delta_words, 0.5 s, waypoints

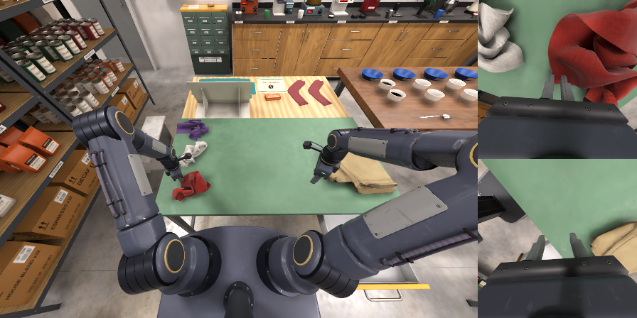R 321 590 327, 0 100 0, 47 0 88, 50. L -319 777 414, 1 100 -2, 45 -2 -89, 13. Base. Head 0 55. Camera 1591, 0 82 57, 100 0 0

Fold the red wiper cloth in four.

R right 0 tipaway 0 L right 2 down 3 near 4 tipaway 0 close 6 B500500500
